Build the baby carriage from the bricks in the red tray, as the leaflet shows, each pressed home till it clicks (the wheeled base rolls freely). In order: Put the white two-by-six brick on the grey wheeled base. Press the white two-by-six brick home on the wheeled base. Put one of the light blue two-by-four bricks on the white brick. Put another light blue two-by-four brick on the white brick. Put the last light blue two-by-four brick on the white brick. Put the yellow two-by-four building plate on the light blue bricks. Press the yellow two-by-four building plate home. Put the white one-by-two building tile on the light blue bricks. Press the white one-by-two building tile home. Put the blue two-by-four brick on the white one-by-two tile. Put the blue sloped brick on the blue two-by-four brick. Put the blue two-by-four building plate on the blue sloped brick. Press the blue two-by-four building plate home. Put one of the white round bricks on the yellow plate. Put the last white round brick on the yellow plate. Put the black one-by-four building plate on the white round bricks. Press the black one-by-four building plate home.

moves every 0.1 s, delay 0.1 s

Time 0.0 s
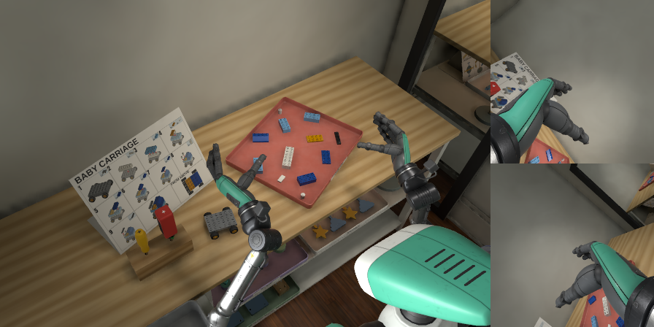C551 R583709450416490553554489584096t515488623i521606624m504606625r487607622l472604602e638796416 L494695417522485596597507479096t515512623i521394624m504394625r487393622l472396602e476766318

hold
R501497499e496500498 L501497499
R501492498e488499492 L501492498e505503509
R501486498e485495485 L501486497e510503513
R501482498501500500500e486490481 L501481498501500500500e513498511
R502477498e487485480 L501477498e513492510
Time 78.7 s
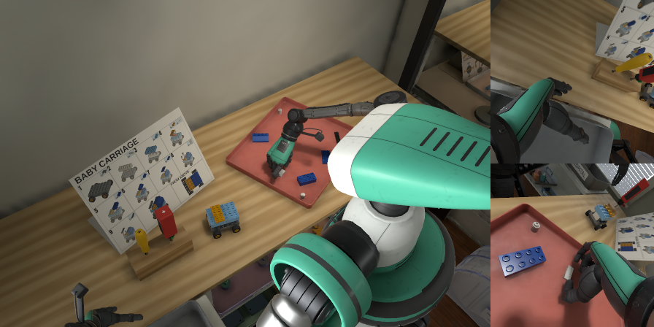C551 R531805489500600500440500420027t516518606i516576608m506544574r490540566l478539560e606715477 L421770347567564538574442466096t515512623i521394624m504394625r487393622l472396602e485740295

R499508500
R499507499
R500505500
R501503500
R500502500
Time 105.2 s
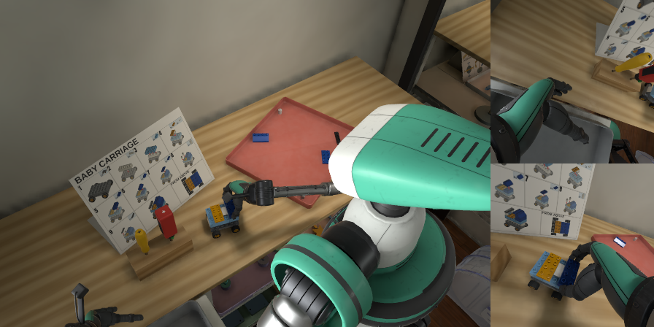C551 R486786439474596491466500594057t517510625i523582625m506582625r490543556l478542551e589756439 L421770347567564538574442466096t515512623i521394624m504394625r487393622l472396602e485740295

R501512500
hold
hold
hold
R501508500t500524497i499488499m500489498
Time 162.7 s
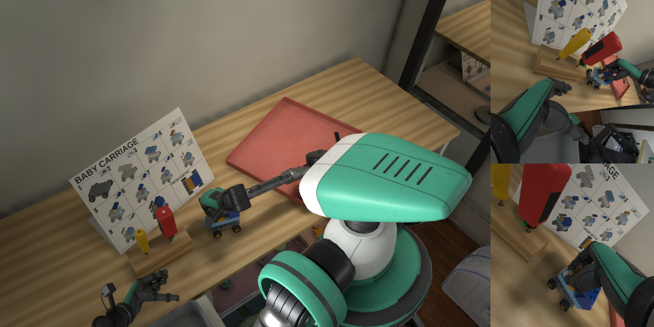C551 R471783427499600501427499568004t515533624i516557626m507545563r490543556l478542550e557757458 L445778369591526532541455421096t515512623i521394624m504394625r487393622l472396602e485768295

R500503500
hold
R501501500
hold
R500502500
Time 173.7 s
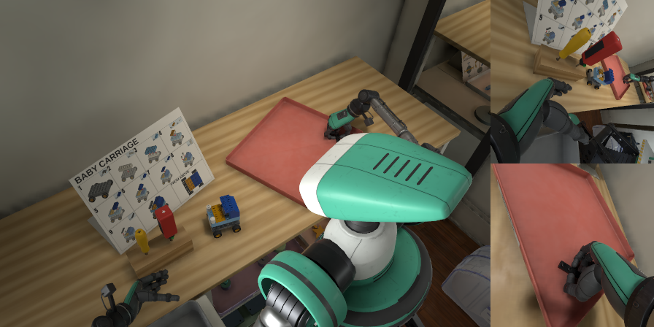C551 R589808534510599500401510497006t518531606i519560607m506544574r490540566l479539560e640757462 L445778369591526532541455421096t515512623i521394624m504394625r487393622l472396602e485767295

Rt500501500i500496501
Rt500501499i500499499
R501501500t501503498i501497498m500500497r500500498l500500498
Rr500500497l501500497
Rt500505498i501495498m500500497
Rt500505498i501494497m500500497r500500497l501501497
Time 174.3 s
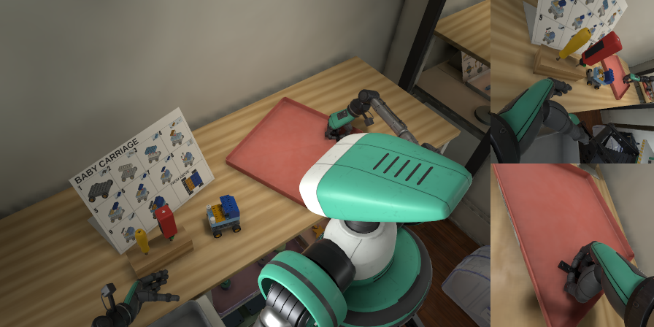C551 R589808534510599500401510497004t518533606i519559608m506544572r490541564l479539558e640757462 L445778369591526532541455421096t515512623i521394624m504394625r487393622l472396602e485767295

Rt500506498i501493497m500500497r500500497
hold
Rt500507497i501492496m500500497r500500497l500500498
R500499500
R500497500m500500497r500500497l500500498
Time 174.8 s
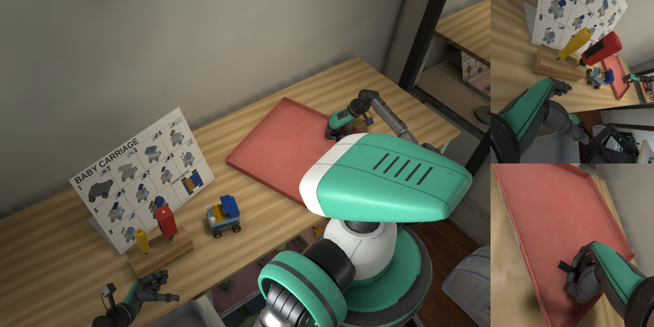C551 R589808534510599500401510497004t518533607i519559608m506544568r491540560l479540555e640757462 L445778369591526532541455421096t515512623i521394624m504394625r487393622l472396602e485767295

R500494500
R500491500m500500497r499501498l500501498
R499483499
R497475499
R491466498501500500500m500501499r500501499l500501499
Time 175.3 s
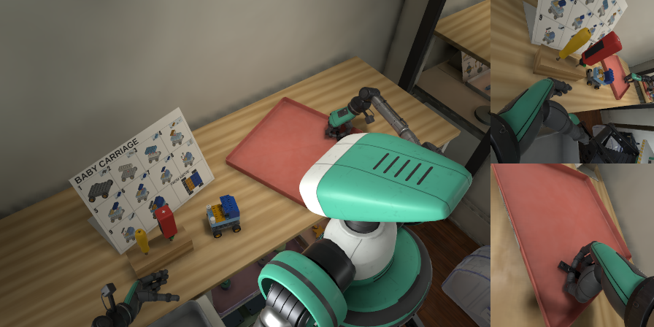C551 R589804534510599500401510497004t518533607i518559608m506544564r490541557l479541552e641756463 L445778369591526532541455421096t515512623i521394624m504394625r487393622l472396602e485767295

R483461495502500500500
R472460488505499502500
R463462482508497505500r500502499
R456468476510496507500
R452473473511496508500
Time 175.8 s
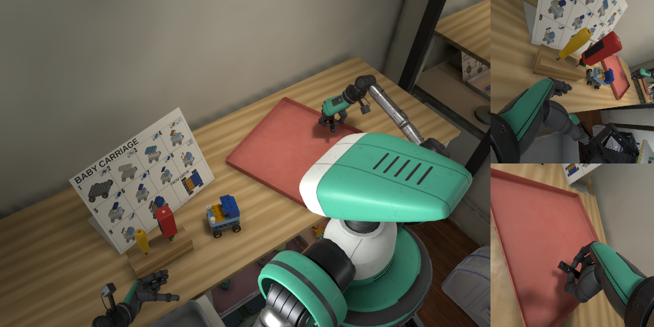C551 R577784530507599508400507495005t518533607i518559608m506545563r490542556l478542551e643753464 L445778369591526532541455421096t515512623i521394624m504394625r487393622l472396602e485767295

R450479469510496510500
R450483467508495510500
R450487466505495509500
R450489465503496509500
R451491463501496507500
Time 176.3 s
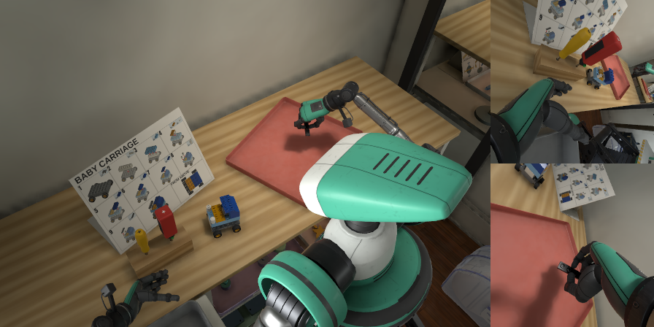C551 R550773514491597524401494487005t518533607i518559608m506545563r490543556l478542551e639758462 L445778369591526532541455421096t515512623i521394624m504394625r487393622l472396602e485767295

R451493462499496505500
R451495462497496504500
R452496461497496504500
R453497460497496503500
R453498459497497503500e458515503
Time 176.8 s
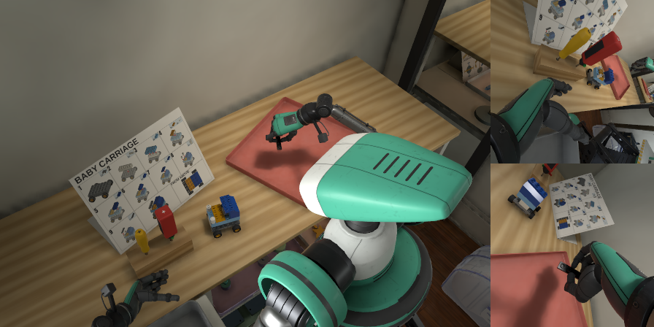C551 R523769493481596521403485481005t518533607i518559608m506545563r490543556l478542551e627761467 L445778369591526532541455421096t515512623i521394624m504394625r487393622l472396602e485767295

R453499458496497502500e456515500
R454500457496497501500e454512498
R455501456495497498500e450507498
R456503455494497494500e445503496
R456504455493497488500e438496495
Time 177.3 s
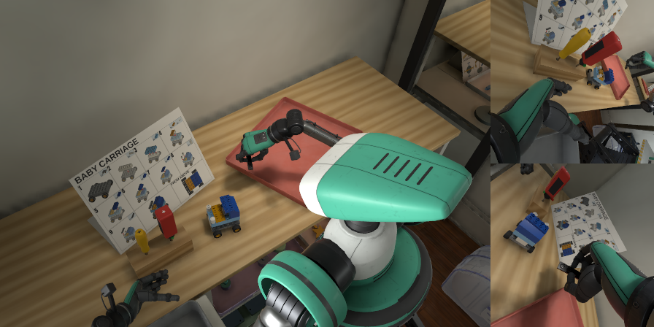C551 R498769470479597513404483476005t517533607i518559608m506545563r490543556l478542551e602768468 L445778369591526532541455421096t515512623i521394624m504394625r487393622l472396602e485767295

R457505454492497484500e433489491
R459508454492498479500e431483486
R462510454492498476500e433474485
R468513458493498476500e444467488
R476516466495498479500e457468489
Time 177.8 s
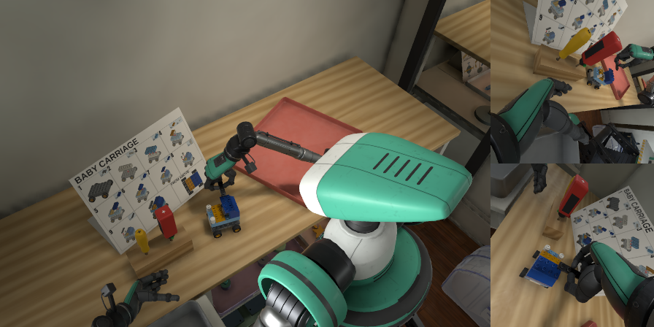C551 R476773445512599498405511472005t517533607i518559608m506545563r490543556l478542551e567760463 L445778369591526532541455421096t515512623i521394624m504394625r487393622l472396602e485767295

R485516477497499487500e474481489
R492516485499500494500
R497514491499500498500
R499512496
R500507499
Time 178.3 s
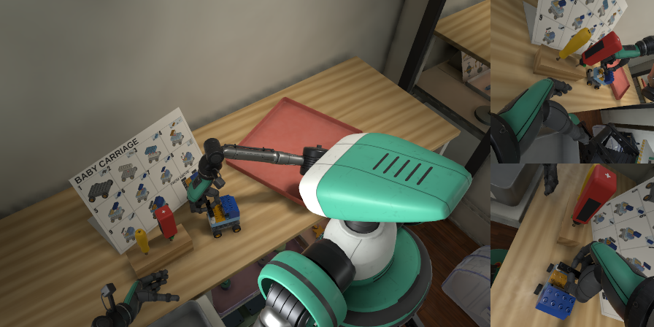C551 R469781433535593494410532469005t517533607i518559608m506545563r490543556l478542551e553752457 L445778369591526532541455421096t515512623i521394624m504394625r487393622l472396602e485767295

hold
hold
hold
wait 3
R500501501501500500500
R501502502
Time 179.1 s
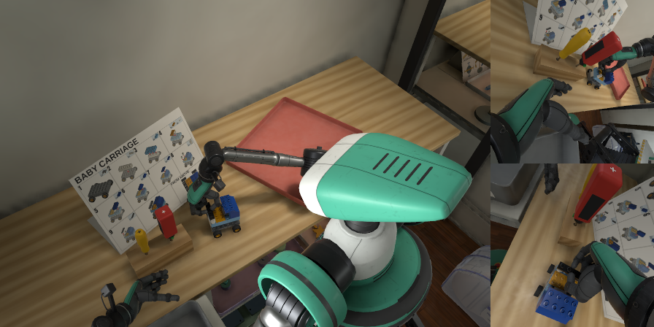C551 R469783432535594493410531469005t517533607i518559608m506545563r490543556l478542551e553753457 L445778369591526532541455421096t515512623i521394624m504394625r487393622l472396602e485768295

R501502502501499499500
R501502501
R500502501
R500503501
R500503500
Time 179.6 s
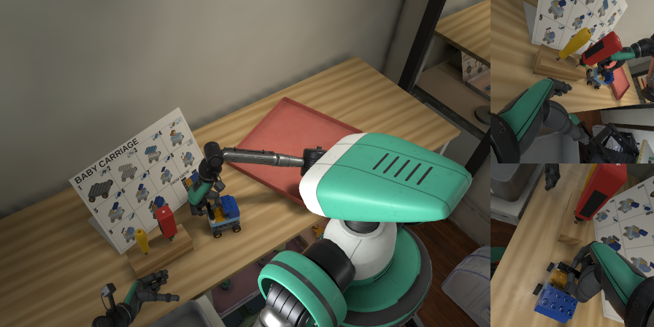C551 R469785433535593495411532469005t517533607i518559608m506545563r490543556l478542551e553753457 L445778369591526532541455421096t515512623i521394624m504394625r487393622l472396602e485768295

hold
R500501500
R500502500
hold
R501502500
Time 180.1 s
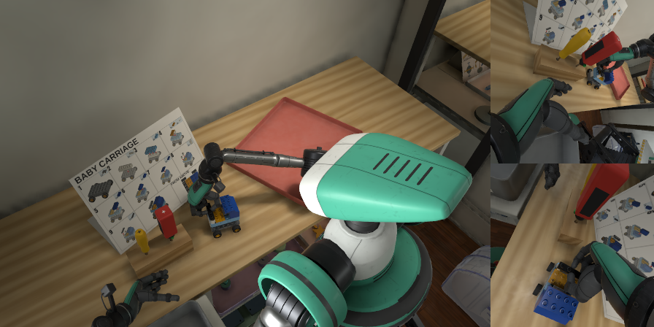C551 R469786433535593495411532469005t518532607i518559608m506545563r490543556l478542551e553753457 L445778369591526532541455421096t515512623i521394624m504394625r487393622l472396602e485768295

hold
hold
R500502500
Rt500506497i501494497
Rt500502499i500498499
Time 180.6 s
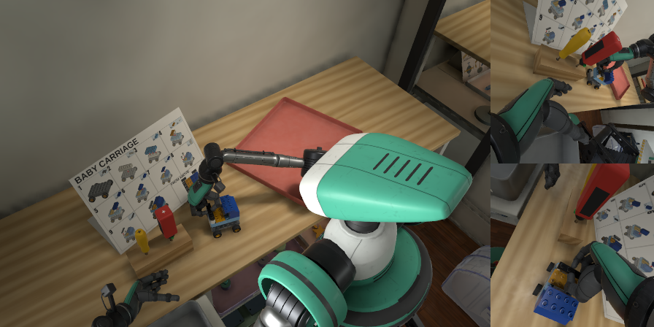C551 R469786433535593495411532469005t518532607i518558608m506545563r490543556l478542551e553753457 L445778369591526532541455421096t515512623i521394624m504394625r487393622l472396602e485768295

R501501500t500499500i500501500
R501500500t500498500
R501499500t500497500i500503500
R500495500t500497500
R500491500t500499500i499504500m500499505r500499502l500499501
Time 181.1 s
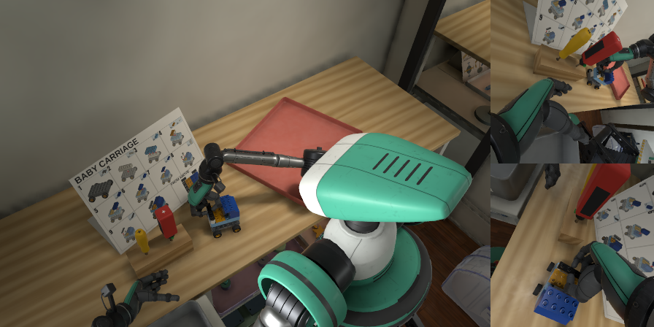C551 R469786433536593495411532469008t517530607i518560607m506545563r490543556l478542551e554753457 L445778369591526532541455421096t515512623i521394624m504394625r487393622l472396602e485768295

R500489500m500500506r500498506l501498505
R500490500m500500506r500498504l500498504
R500493499t500500499i500501500m500500506r500498507l501498504
Rm500499505l500499504
Rr500499505
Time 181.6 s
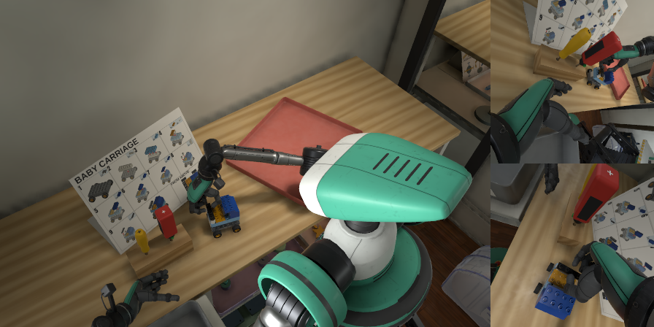C551 R469781433535593495411532469010t517529607i518564608m506544571r490541562l478539556e553751457 L445778369591526532541455421096t515512623i521394624m504394625r487393622l472396602e485768295

Rm500500502l500501503
R502500501t500497500i500503500l501500502
R509498503504499502500t499492502i499509500
R517495505508498504500t498489502i498512500
R520494505509497504500t498490502e517499517
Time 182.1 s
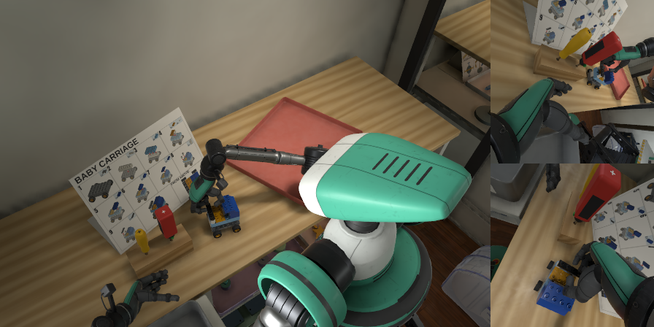C551 R472781434534594499410532469018t517524607i517570608m506544574r490540566l479539560e554752458 L445778369591526532541455421096t515512623i521394624m504394625r487393622l472396602e485768295

R517495504508498503500t499494499e515493519
R510497502505499502500e509493512
hold
hold
hold
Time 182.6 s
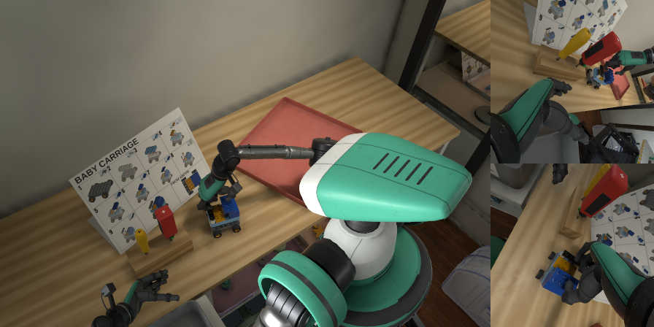C551 R477779436529595509410531470029t516517607i516577608m506544574r490540566l479539560e560751465 L445778369591526532541455421096t515512623i521394624m504394625r487393622l472396602e485767295

hold
R500503500
R499507499500499499500
R499509499
R500508500
R501508500
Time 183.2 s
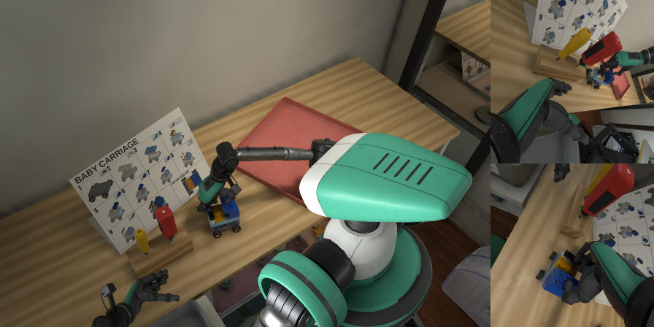C551 R477781436530595509410532469029t516517607i516576607m506544574r490540566l479539560e560751464 L445778369591526532541455421096t515512623i521394624m504394625r487393622l472396602e485767295

R501509500
R501509500i499503502
R501510500i499504502
Rt501500500i499505502
Ri499506503
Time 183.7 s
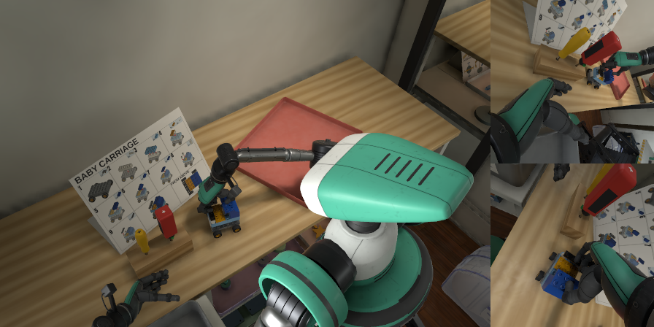C551 R477782436529595509410531469028t515517607i517574606m506544574r490540566l479539560e560752464 L446777369591526532541455421096t515512623i521394624m504394625r487393622l472396602e485767295

R502507501i499507503
R502503501
R502500500t501500500i499508503
R501496500
R501490501
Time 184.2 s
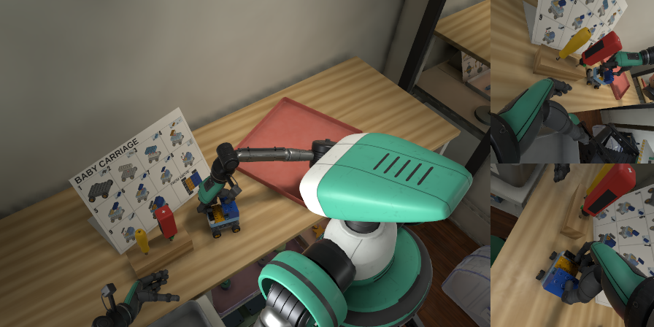C551 R477782435529595509410531469029t516517607i516577607m506544574r490540566l479539560e560752464 L446778369591526532541455421096t515512623i521394624m504394625r487393622l472396602e485768295

R500484500
R500478499i500497499e495485505
R501476500i500496499e496479508
R501483501i500496499e498485506
hold
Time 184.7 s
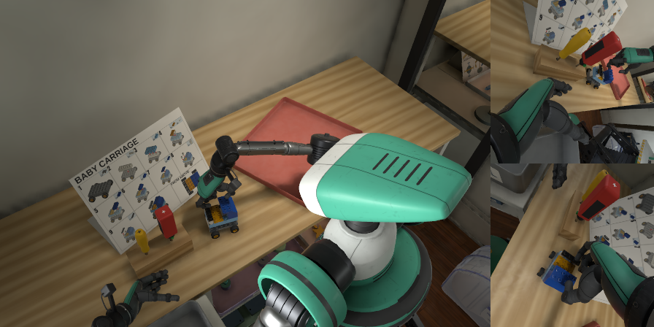C551 R477773436530595509410532469030t517517607i516579608m506544574r490540566l479539560e559746466 L445778369591526532541455421096t515512623i521394624m504394625r487393622l472396602e485768295

R500500500
hold
R500498500t498496503i499503503
R500486500t498491510i499508511e498490502
R502473499500500501500t499489515i499513516e498479507
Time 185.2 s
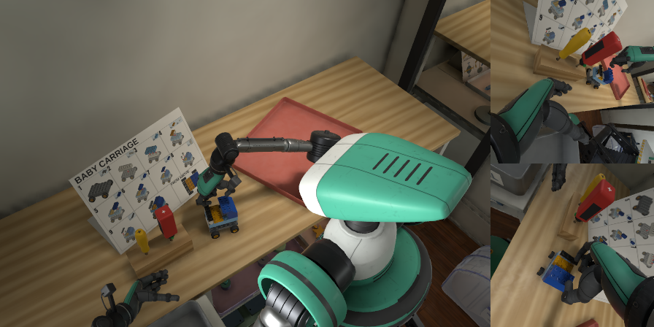C551 R477771436530595509410532469030t516516607i516578609m506544574r490540566l479539560e558744467 L445778369591526532541455421096t515512623i521394624m504394625r487393622l472396602e485768295

R511465498500500504500t498487514i500513513e506480512
R521465497499500507500t500491508e515490515
R531468495499499511500t503494503
R538475494499499513500t502498501
R536481494499499512500t500499500
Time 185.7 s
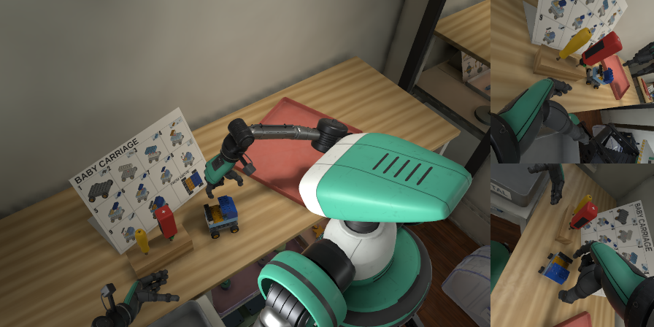C551 R484755434520598509408522469054t515500624i515594625m506544574r490540566l479539560e564738473 L445778369591526532541455421096t515512623i521394624m504394625r487393622l472396602e485768295

R530485495499499510500
R523488496500499508500
R518491497500499506500
R510495498
R503499499499500500500
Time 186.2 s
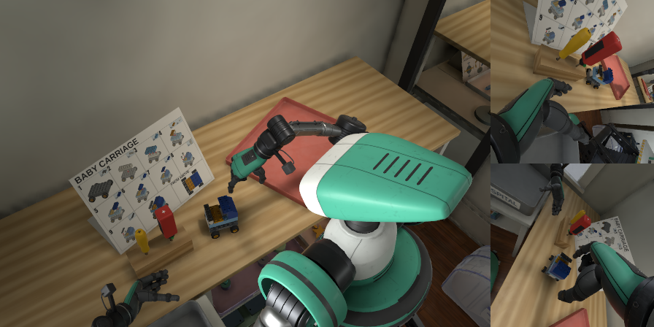C551 R499747432501600509406504467055t515499624i515594625m506544574r490540566l479539560e579741479 L445778369591526532541455421096t515512623i521394624m504394625r487393622l472396602e485768295

R500500500
hold
hold
hold
hold
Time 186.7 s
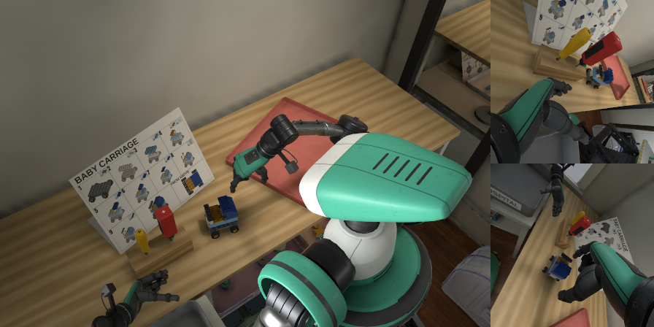C551 R499747431501600508406503467055t515499624i515594625m506544574r490540566l479539560e579741479 L445778369591526532541455421096t515512623i521394624m504394625r487393622l472396602e485768295

hold
hold
hold
hold
hold
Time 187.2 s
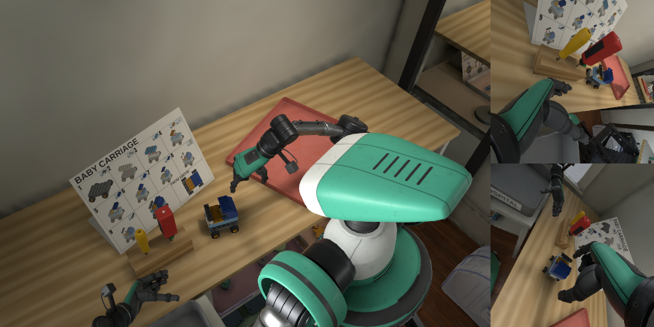C551 R499747431501600508406503467055t515499624i515594625m506544574r490540566l479539560e579741479 L445778369591526532541455421096t515512623i521394624m504394625r487393622l472396602e485768295

done
